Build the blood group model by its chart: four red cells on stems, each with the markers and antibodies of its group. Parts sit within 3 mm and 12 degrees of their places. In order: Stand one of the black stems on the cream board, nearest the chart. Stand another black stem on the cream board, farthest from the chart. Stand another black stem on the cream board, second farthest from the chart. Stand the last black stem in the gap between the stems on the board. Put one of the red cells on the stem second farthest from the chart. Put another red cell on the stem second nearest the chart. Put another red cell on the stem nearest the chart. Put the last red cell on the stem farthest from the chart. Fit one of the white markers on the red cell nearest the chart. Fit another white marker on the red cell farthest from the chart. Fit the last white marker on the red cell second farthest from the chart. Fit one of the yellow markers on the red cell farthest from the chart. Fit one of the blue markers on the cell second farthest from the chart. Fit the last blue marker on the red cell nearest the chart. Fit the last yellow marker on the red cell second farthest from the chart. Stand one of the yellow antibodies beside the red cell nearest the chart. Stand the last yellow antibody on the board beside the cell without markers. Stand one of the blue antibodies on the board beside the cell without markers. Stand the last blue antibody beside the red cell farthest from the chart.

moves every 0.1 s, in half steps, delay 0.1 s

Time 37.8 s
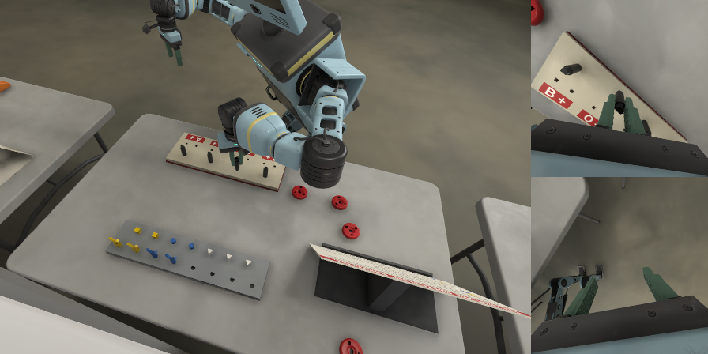C553 R409656531500600500438500578080e439616601 L487678406501600500403501476016e536612349

L499528523
L501518504502500501500
L500506500
hold
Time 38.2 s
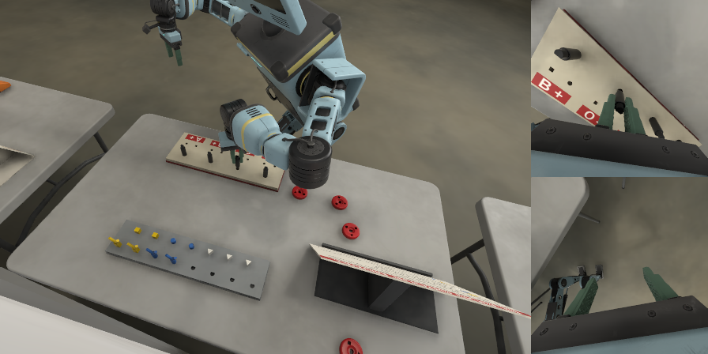C553 R410656531500600500438500578080e439617601 L486682409501600501403501476016e533614350

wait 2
L500502500
L500506500
L500510500
L500512500
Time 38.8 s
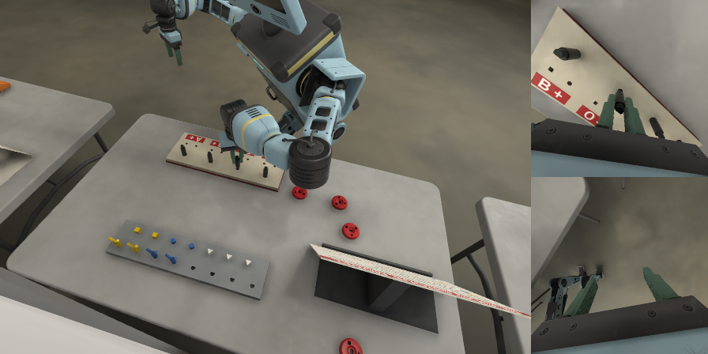C553 R410656531500600500438500578080e439617601 L486682409501600501403501476016e533614350

L498512499
L498510499
L502512501e497498501
L502512501
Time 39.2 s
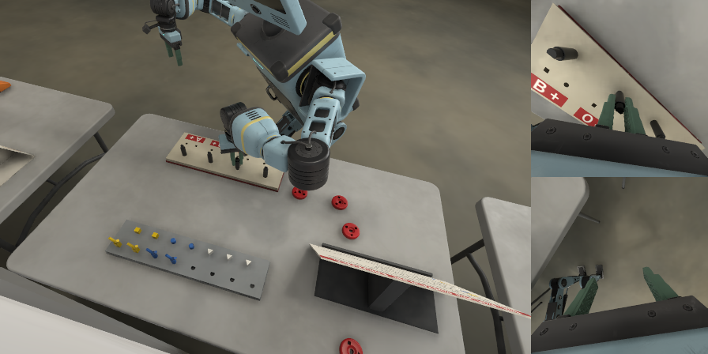C553 R410656531500600500438500578080e439617601 L486685409501600501403501476016e532615350

L502512501
L502510501
L502506501500500500500
hold
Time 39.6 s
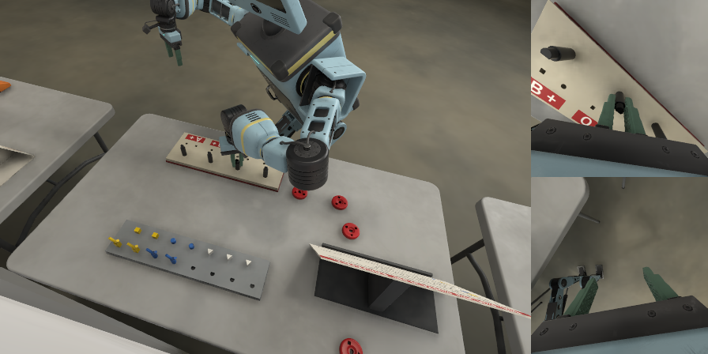C553 R410656531500600500438500578080e439616601 L486687409500600501403500476016e532615350

hold
L500500500500500500500
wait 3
L500500500500500500512
hold
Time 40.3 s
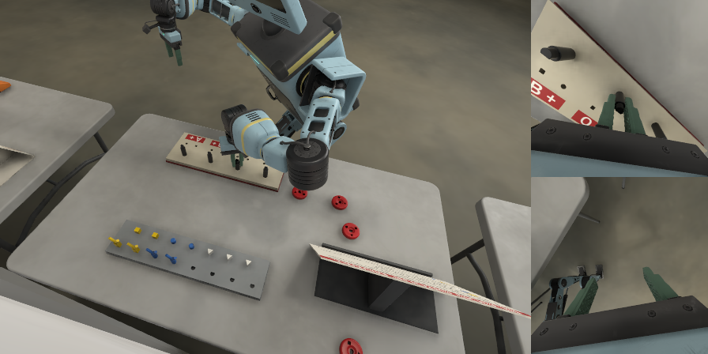C553 R410656531500600500438500578080e439616601 L486687409500600500403500476016e532615350

hold
hold
hold
L500492500
L500482500
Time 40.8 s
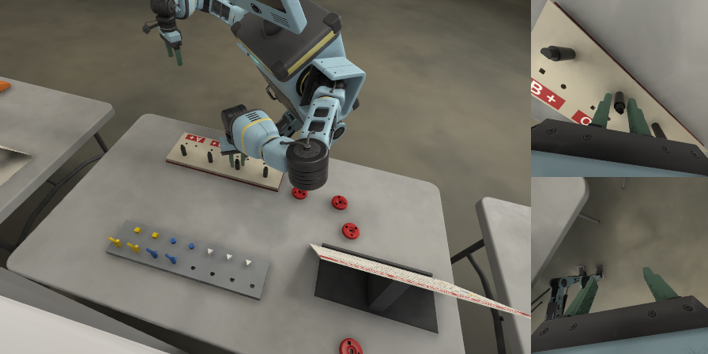C553 R410656531500600500438500578080e439616601 L486686409500600501403500476028e532615350

L499468502501500498500
L499452502
L500426500500500500500
L500406500e513446504
